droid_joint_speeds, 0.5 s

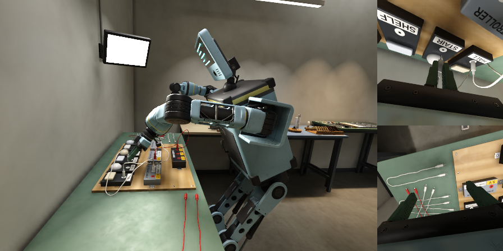R joints 51 104 -16 113 106 -94 18, 354 -507 219, 0 0 -100, 0 100 0, 110. L joints 124 6 -115 89 -121 74 -72, 603 19 79, 61 15 -77, -24 97 0, 10. Torso joints 417. Base. Camera 454 924 443, -15 -97 -21, -99 14 5

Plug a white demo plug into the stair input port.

[0.00, 0.00, 0.00, 0.00, 0.00, 0.00, 0.00, 0.00, -0.04, 0.01, -0.02, -0.03, -0.03, -0.03, 0.00, 1.00, 0.000, 0.000, 0.000, 0.000]
